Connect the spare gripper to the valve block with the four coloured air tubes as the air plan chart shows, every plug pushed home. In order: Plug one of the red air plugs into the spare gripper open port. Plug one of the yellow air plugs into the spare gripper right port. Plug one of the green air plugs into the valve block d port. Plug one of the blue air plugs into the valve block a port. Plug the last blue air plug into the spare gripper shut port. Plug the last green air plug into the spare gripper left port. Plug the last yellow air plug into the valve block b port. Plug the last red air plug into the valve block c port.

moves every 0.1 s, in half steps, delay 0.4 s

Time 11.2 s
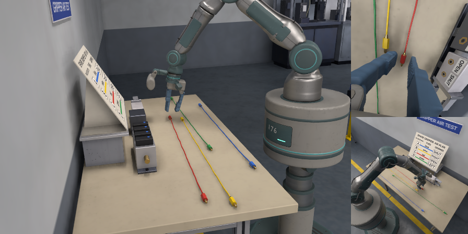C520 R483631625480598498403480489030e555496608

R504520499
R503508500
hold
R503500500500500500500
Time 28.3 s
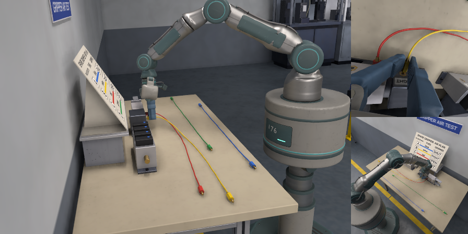C520 R465632600504598480517479404012e540514599

hold
hold
R493498498
R499498498
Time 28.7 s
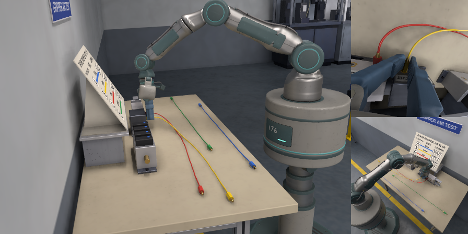C520 R463632600505598480517479404012e539517599

R504498499
R507498499
hold
hold
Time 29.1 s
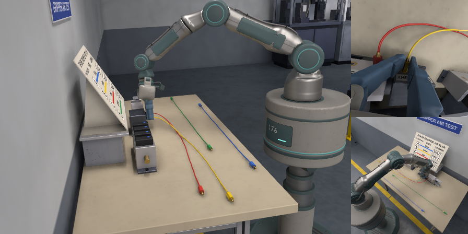C520 R463632600505598480517479404012e539517599

R506498498500500500510
R506498498500500500508
hold
hold
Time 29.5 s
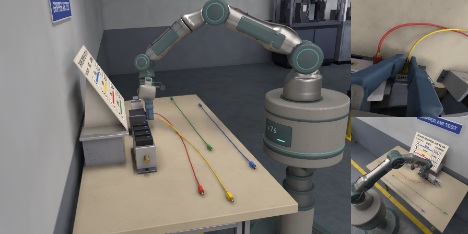C520 R463632600504598480517479404012e539515599

R503496500
hold
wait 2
R503492500
R503486500
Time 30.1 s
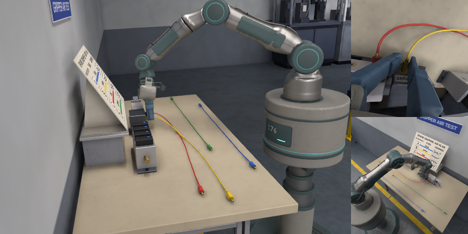C520 R463632600504598480517479404020e539515599

R508476501
R516470501500498500500
R530468500500490500500
R545474496500480500510
R557480486500470500500
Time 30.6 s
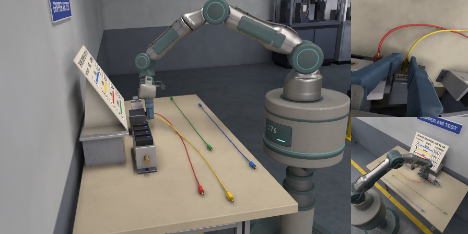C520 R464630600504598480517479404020e540514599

R569488475500464500500
R575494460500460500500
R573496451500460500500
R567498443500460497500
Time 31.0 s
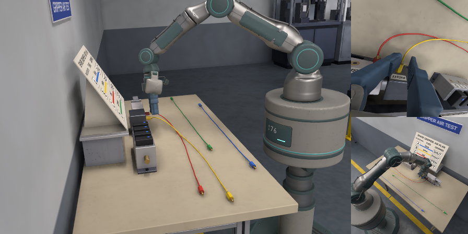C520 R472625599506598480530479407030e545506598

R560498441500462497500
R555498440500462500500
R553496441500460500500
R553496441499460498500
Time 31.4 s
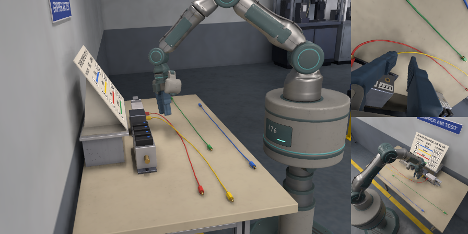C520 R487624589511598483556480420030e551497592

R553498441499462498500
R553498441499462498500
R553498441500462500500
R552496440500462500500
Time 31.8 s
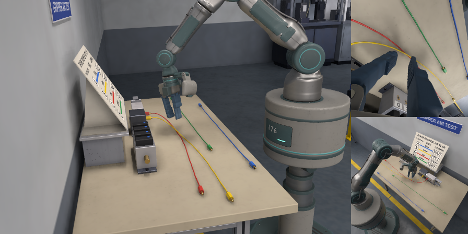C520 R496624578515598487574480436030e554493586

R553498441502460499500
R553500441500460500500
R553506441499462498500
R550510444499462498500
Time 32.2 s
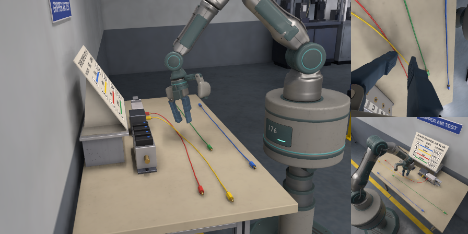C520 R508624564519598492591480463030e559489576

R545516447499462498500
R540518454500462500500
R535518463500462500500
R523514474500466500500
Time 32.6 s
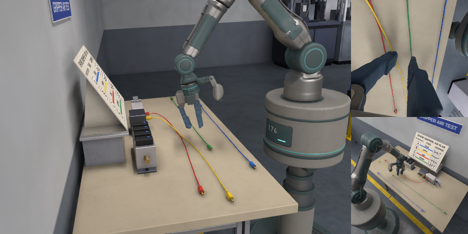C520 R519626552520598498597480490030e562487567

R516510485499474498500
R509506493499484498500
R506502498500492500500
hold
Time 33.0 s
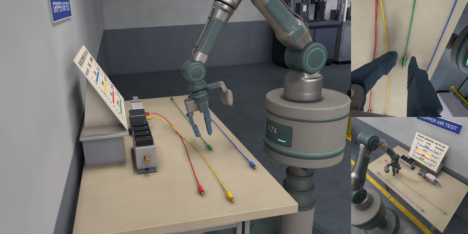C520 R525630544520598504596479517030e563488560

hold
hold
hold
hold
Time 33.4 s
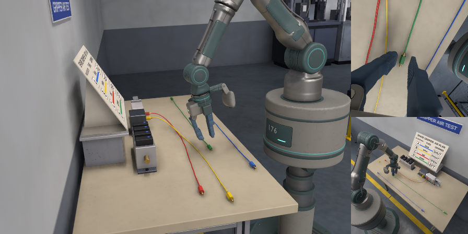C520 R526631543520598506595479525030e563488558

hold
hold
R500498500
hold
R501498502
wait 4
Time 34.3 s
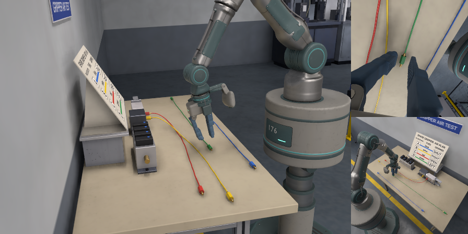C520 R526631543520598506595479525030e563489558

hold
R504518495498504501490
R505538491498508501500
R504546492500508500500
R502538496
R502528499
R503518500
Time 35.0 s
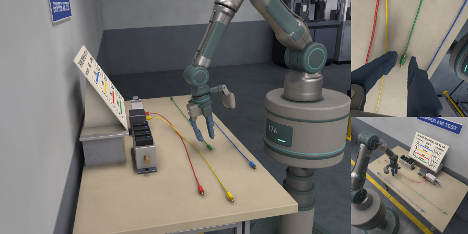C520 R527635542520598504595479522024e561491557

R503510500
hold
R503500500500500500480
hold
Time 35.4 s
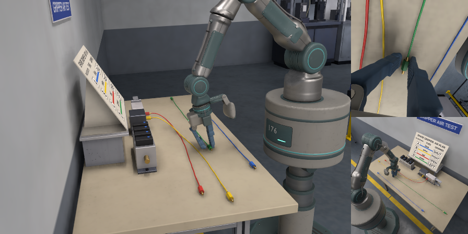C520 R526641541520598504596479520020e558495556

hold
hold
hold
hold
hold
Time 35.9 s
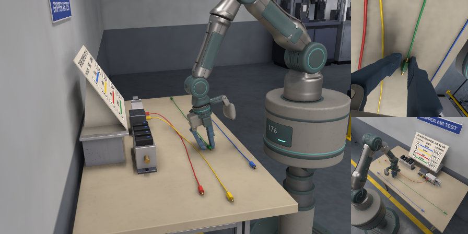C520 R526642541520598504596479520013e557495556

hold
R503496500
R502488499500502500500
R500470500500512500500
R496452501500524500500
R488442504498534501500
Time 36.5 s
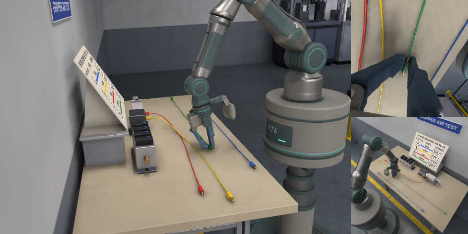C520 R526642541520598504596479520012e557495556

R481442505500538500500
R471454505500540500500
R465470504500538500500
R462484507500538500500
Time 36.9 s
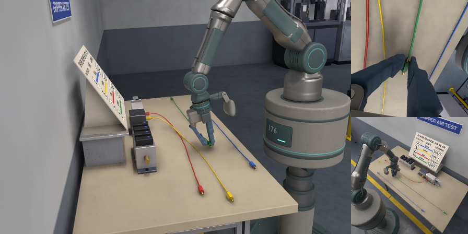C520 R526635541520598502597480509012e561490559

R462492507500538500500
R462496507500540500500
R462498507498540501500
R462498507500540503500
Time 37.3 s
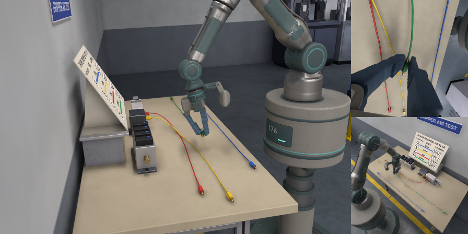C520 R519627542520598496596480481012e561489563

R462498507501538502500
R461498505500538500500
R461498505498540501500
R462498507500540503500
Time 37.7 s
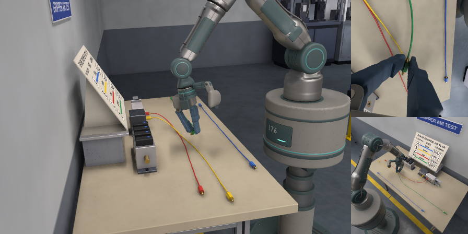C520 R510627544518598490586479454012e558491566

R462498507501538502500
R461502505500538500500
R461506505498538501500
R457512503500540503500
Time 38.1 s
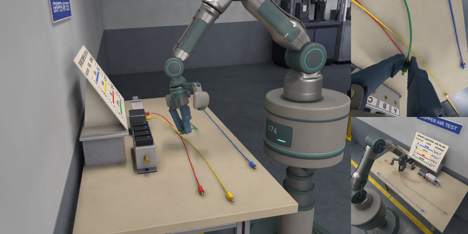C520 R502627545515598485569479431012e555493568

R454512500501540502500
R455514497500538500500
R458512495498534501500
R466506496500526503500
